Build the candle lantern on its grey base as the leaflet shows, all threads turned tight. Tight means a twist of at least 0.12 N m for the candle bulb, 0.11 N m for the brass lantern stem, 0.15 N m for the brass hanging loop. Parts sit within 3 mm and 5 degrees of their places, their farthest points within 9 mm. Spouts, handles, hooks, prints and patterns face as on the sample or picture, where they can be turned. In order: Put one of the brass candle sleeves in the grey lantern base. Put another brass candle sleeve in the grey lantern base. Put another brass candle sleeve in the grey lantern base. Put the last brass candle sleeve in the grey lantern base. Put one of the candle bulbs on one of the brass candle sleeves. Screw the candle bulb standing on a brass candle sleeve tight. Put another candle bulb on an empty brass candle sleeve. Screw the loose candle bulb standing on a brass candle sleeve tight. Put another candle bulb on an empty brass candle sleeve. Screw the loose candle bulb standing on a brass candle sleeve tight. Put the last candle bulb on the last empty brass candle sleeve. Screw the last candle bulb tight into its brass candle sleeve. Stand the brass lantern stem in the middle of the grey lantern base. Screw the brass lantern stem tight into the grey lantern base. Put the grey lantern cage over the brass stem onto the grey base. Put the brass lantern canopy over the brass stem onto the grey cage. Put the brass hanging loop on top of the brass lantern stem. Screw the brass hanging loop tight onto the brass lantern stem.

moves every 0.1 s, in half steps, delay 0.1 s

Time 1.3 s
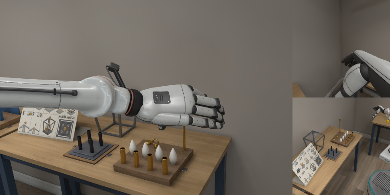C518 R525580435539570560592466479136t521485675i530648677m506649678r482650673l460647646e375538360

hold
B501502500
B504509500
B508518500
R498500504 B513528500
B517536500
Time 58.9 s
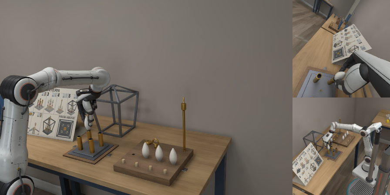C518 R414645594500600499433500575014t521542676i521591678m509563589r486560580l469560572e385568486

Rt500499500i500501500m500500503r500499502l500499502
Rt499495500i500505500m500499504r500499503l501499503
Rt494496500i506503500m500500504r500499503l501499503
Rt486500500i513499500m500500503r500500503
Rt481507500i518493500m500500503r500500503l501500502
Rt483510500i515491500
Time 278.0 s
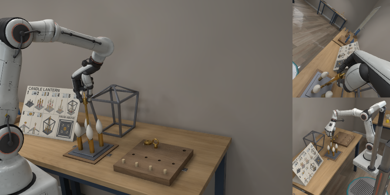C518 R417609581500600500415500553006t516546677i529583679m509564599r486559588l469558579e388520488

Rt509517495
Rt501498500i498502500
Rt500495500i500504500
Rt497495500i502504500
Rt492498500i507501500
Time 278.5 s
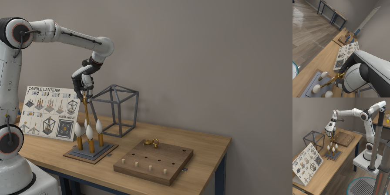C518 R417609581500600500415500553011t523543677i522587679m510564599r486559588l469558579e388520488

Rt486503500i513497500
Rt484508500i514493500
Rt489509499i510492499
Rt499510499i502490498
Rt508513498i495487496
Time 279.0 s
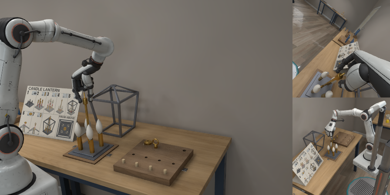C518 R417609581500600500415500553004t505547677i539582679m509564599r486559588l469558579e388520488

Rt512515498i493485496
Rt513509499i494489497
Rt513509499
Rt514509498i494489495
Rt514511497i494488495
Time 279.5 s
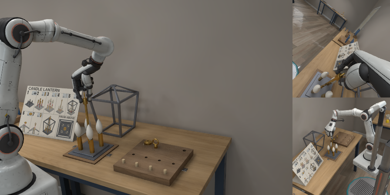C518 R417609581500600500415500553000t509550677i536579679m509564599r486559588l469558579e388520488

Rt514512496i493488494
Rt514513495i493487494
Rt514514495i494486494
Rt513516495i495485495
hold
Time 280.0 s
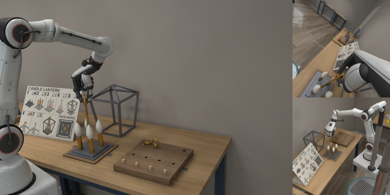C518 R417609581499600500415500553007t517546677i527584679m509564599r486559588l469558579e388520488

R500498496t503499500i497501500
Rt501496499i500504499
Rt500495499
Rt495497500i505502500
Rt488501500i510499500
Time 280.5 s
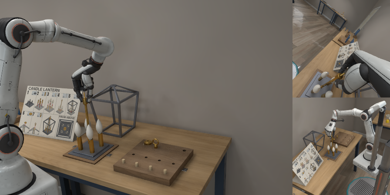C518 R417609581500600500415500553013t522541676i523588678m510564599r486559588l469558579e388520488

Rt484506500i514495500
Rt486509500i513492500
Rt495510500i506491500
Rt505512499i498488498
Rt511515498i492485496
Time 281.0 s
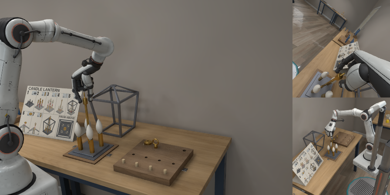C518 R417609581500600500415500553000t505550677i540579679m509564599r486559588l469558579e388520488

Rt514509499
Ri494489496
Rt514509498i495489495
Rt513511497i494488495
Rt513512496i493488494
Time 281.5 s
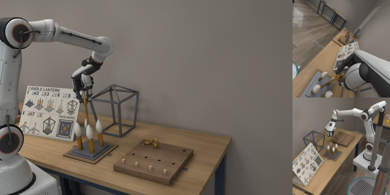C518 R417609581500600500415500553001t510550677i535580679m509564599r486559588l469558579e388520488

Rt514513496i493487494
Rt514514495i494486494
Rt513515495i495485494
Rt511516494
Rt503500499i497500499
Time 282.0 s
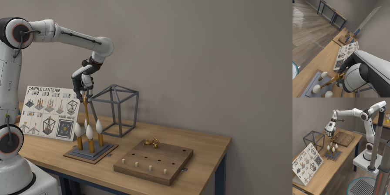C518 R417609581500600500415500553007t519545677i525584679m509564599r486559588l469558579e388520488

Rt501497500i499502500
Rt501496500i500504500
Rt498497500i503503500
Rt491499500i508500500
Rt485504500i513496500
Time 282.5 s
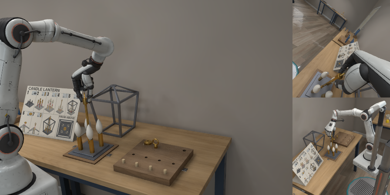C518 R417609581500600500415500553013t522541677i523588679m510564599r486559588l469558579e388520488

Rt484508500i514493500
Rt491509499i509492499
Rt501511499i500490498
Rt510514498i494486496
Rt512514498i493485496
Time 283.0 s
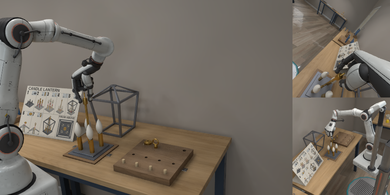C518 R417609581500600500415500553000t505551676i539579678m509564599r486559588l469558579e388520488

Rt513509499i494489496
Rt513509499
Rt514510498i494489495
Rt514511497i494488495
Rt514512496i493487495
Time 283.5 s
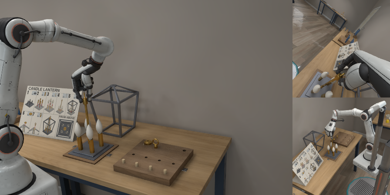C518 R417609581500600500415500553000t510550677i535580679m509564599r486559588l469558579e388520488

Rt514513495i493486494
Rt514515495i494486494
Rt513516495i496485494
hold
Rt502499500i498501500
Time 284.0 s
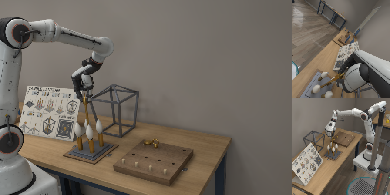C518 R417609581500600500415500553007t520545677i524584679m509564599r486559588l469558579e388520488

Rt500496499i500504500
Rt499495500i501504500
Rt494498500i506502500
Rt488502500i512498500
Rt484507500i515494500
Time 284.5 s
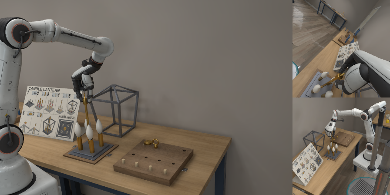C518 R417609581500600500415500553014t521541677i524588679m510564599r486559588l469558579e388520488

Rt488509499i512492499
Rt496510500i503491499
Rt506513499i496487497
Rt511514498i492484496
Rt514509499i494488497
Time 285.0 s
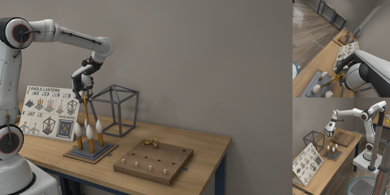C518 R417609581500600500415500553000t507552677i538578678m509564599r486559588l469558579e388520488

Rt513509498i494489496
Rt514509498
Rt514511497i494489495
Rt514512496i493488494
Rt514513495i493487494
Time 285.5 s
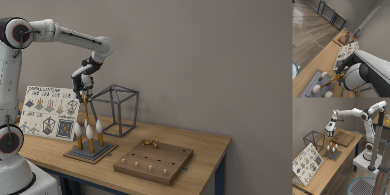C518 R417609581499600500415500553003t511548677i533580679m509564599r486559588l469558579e388520488

Rt514515495i494486494
Ri496485494
Rt510517495
Rt503500499i497500499
Rt501497499i498503499
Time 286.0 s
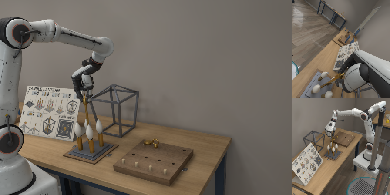C518 R417609581500600500415500553008t521545677i523584679m509564599r486559588l469558579e388520488

Rt501495500i500504500
Rt497497500i504503500
Rt490500500i510500500
Rt485505500i514495500
Rt485508500i513492500
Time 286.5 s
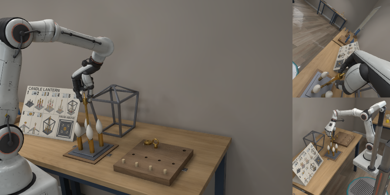C518 R417609581500600500415500553014t518541677i527588678m509564599r486559588l469558579e388520488

Rt493509500i507491500
Rt503512499i499489498
Rt510515498i493485496
Rt511514497i492485495
Rt513509499i494489496
